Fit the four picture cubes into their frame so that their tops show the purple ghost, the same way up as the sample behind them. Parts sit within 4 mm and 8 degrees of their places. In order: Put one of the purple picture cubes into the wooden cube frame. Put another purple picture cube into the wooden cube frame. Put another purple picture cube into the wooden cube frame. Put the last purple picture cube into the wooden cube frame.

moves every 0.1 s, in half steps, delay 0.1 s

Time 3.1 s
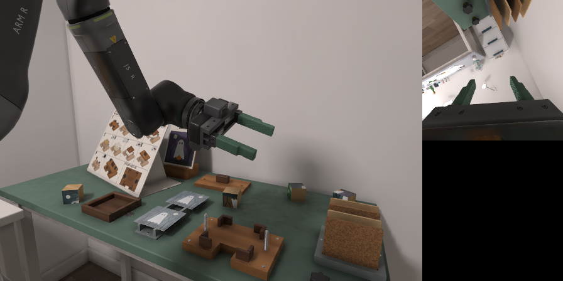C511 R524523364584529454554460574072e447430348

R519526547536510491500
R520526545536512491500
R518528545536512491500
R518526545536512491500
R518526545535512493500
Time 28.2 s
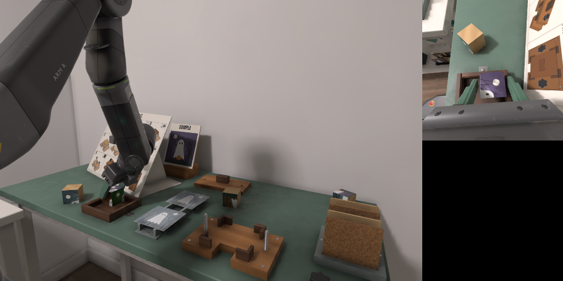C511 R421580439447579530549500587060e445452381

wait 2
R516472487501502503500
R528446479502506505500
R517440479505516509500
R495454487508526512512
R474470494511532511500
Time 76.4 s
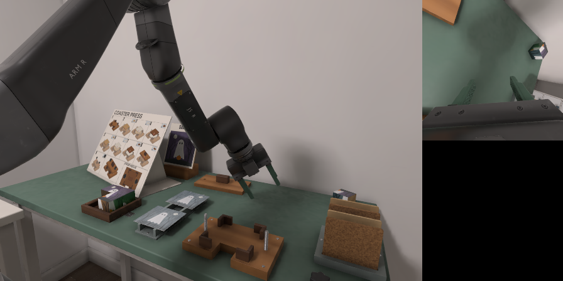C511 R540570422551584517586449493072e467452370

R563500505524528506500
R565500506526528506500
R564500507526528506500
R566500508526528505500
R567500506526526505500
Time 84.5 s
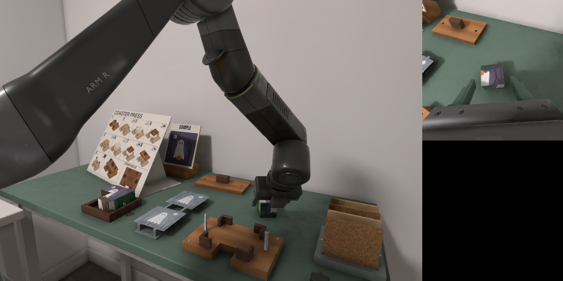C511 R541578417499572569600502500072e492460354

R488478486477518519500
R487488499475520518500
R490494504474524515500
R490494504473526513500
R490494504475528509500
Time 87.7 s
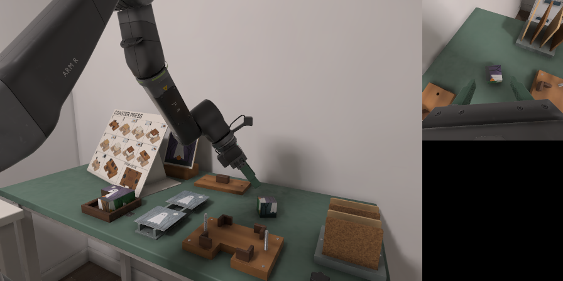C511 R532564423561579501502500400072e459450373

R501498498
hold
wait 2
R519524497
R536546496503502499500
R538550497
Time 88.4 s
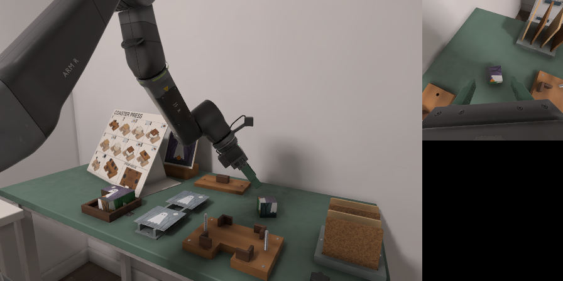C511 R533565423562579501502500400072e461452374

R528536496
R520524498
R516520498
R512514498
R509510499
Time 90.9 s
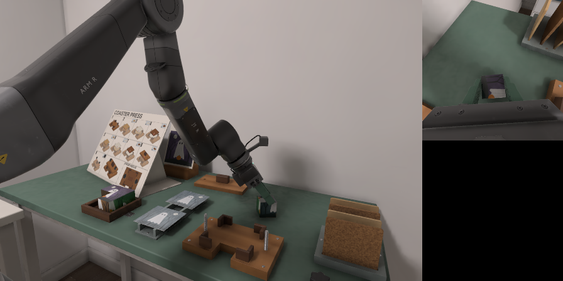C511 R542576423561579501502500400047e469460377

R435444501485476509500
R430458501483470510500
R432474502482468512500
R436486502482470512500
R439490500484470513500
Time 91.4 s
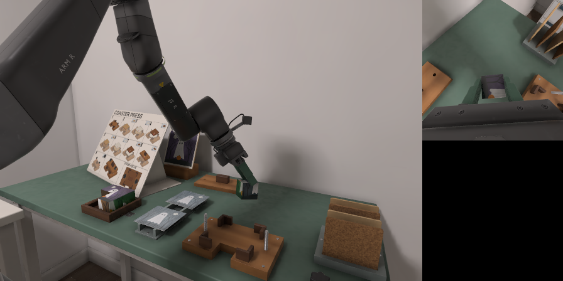C511 R526564423554584504526488404047e457448371

R442494499483468515500
R442494499486468513500
R441494501487468514500
R443494502487466514500
R443496502490466513500
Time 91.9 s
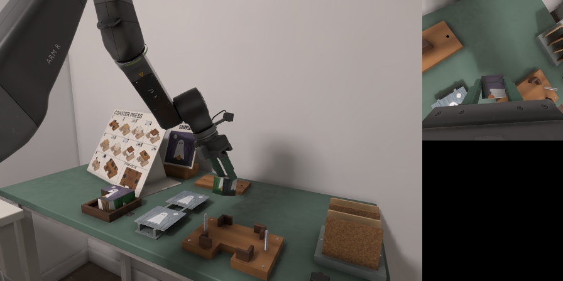C511 R510562424542591506555480419047e449443369

R443494502490466513500
R442494499492464514500
R442494499495464513500
R444494500495466513500
R443494502495466513500
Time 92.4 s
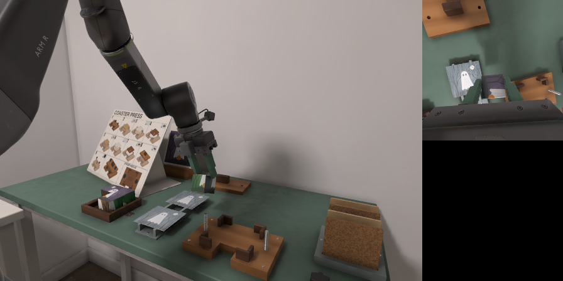C511 R495561424528595510580483443047e443438365

R443492502497464512500
R444492500499464513500
R444494500501464513500
R445494503501464513500
R445492503504464512500
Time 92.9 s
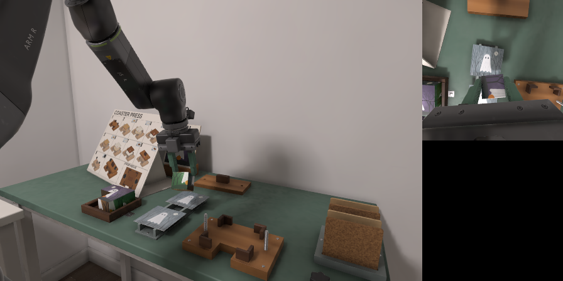C511 R480560425513598515596492473047e439435362

R443492502504464512500
R444492500506464511500
R445492501506464511500
R445492501509464510500
R444492500509464510500
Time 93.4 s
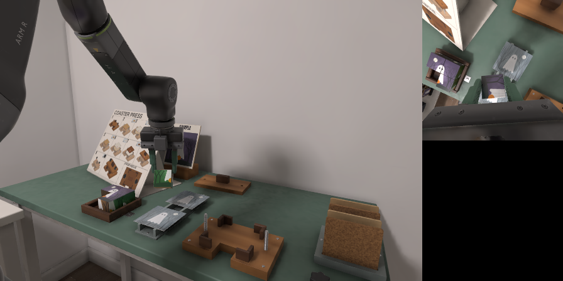C511 R464558426496598520600503506047e435433358

R444492500511464511500
R444492500511466511500
R445492501513466510500
R445492501514466508500
R444490500516466509500
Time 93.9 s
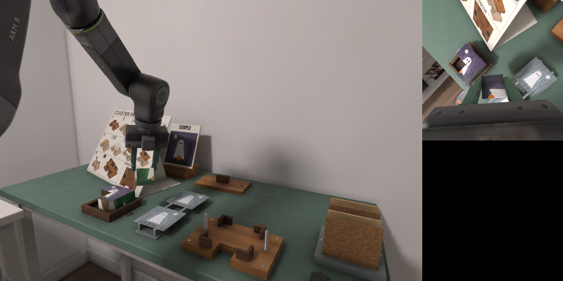C511 R449556427480594526592509539047e433431356

R443490502516466509500
R445490501518466510500
R444492500518468508500
R442496499518468508500
R437502500518468508500
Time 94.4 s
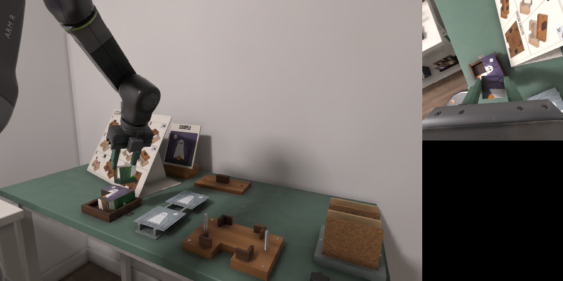C511 R434554427464588532574507567047e431430354

R435514501516468509500
R433522500514470508500
R442524499510474506500
R456520497507480505500
R477510497
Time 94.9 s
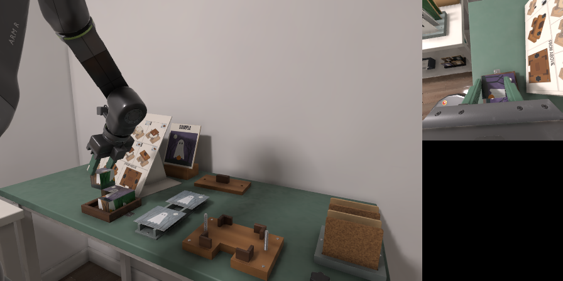C511 R417559428449581531553501585047e429433360

R493502497502498501500
hold
hold
R501516498
R501534498
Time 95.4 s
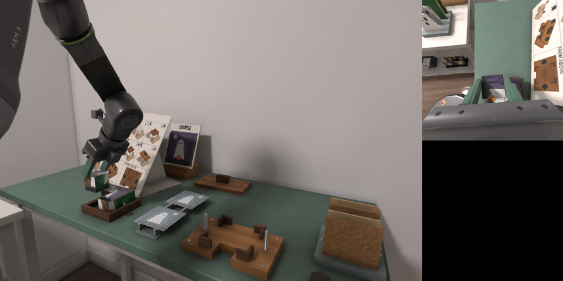C511 R414560428447579530549500587047e429434362

R500544500
R503542499
R505536498
R505526498
R503518499
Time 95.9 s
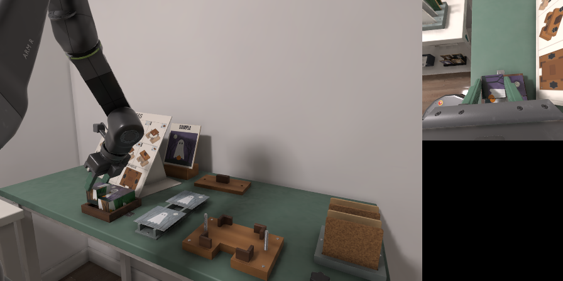C511 R414571428447579530549500587047e431440370

R501514498
R501508498
R501502498500500500513
hold
hold
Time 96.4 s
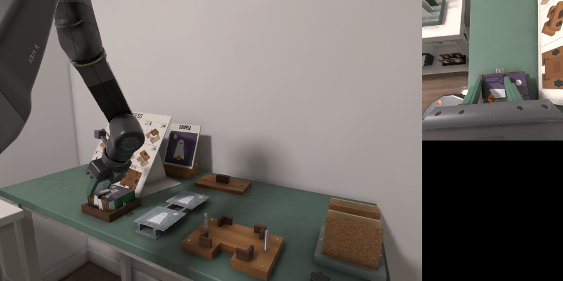C511 R415574428447579530549500587047e432442373

hold
hold
hold
R513478490
R527454483
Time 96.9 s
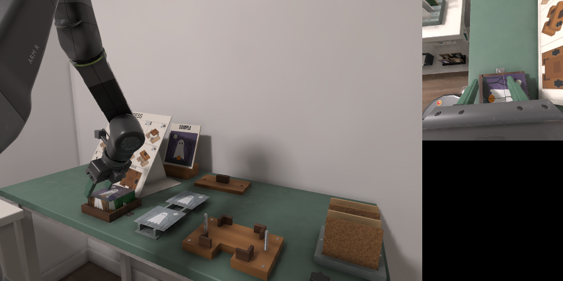C511 R415574428447579530549500587060e432442373

R533432477
R533420479499500502512
R527418483
R518422488500498500500
R513434490
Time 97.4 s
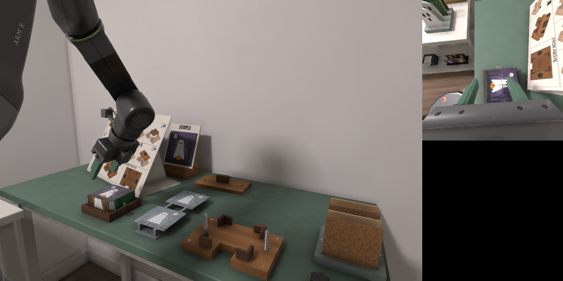C511 R422557424446579530549501587060e433432358

R509448493501500498500
R506470496
hold
R498498499
hold
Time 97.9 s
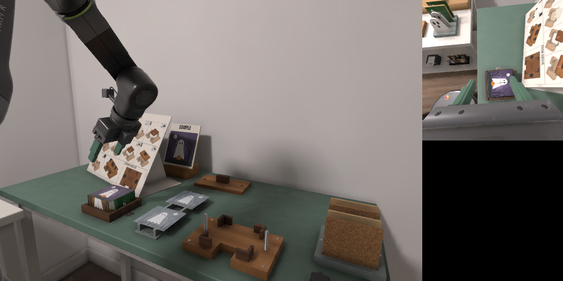C511 R425546422447580530549500587072e431428349

hold
hold
hold
hold
hold
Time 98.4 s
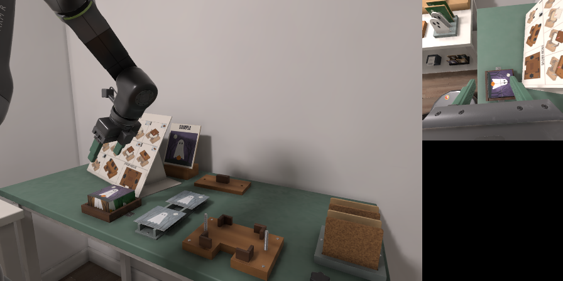C511 R424546423447579530549500587072e431428349

hold
hold
hold
hold
hold
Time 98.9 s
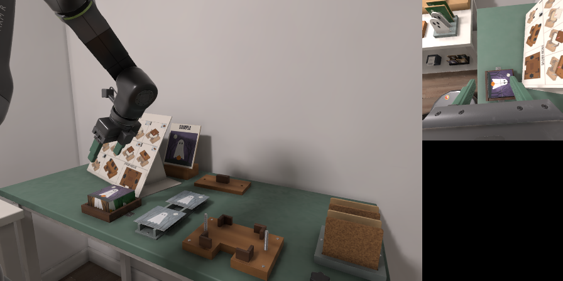C511 R424546423447579530549500587072e431428349

done
